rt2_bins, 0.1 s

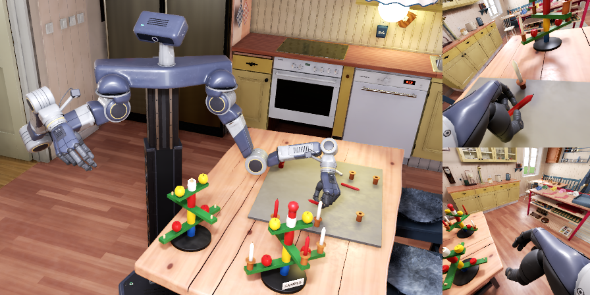R 460 -301 363, 0 58 -82, 100 0 0, 46, tips 15 16 125, 23 77 126, 6 78 126, -10 40 66, -21 39 59. L 409 531 45, 0 -32 -95, -100 -4 1, 2, tips 17 -34 106, 18 -58 108, 7 -44 67, -10 -41 60, -22 -41 54. Base. Camera 1738 -255 1063, -85 24 -46, 25 97 4

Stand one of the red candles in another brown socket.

0 128 128 128 128 128 128 132 128 128 128 128 128 128 128 128 128 128 128 128 128 128 128 128 132 129 120 128 141 254 128 128 128 128 128 128 128 128 128 128 128 128 128 128 128 128 128 128
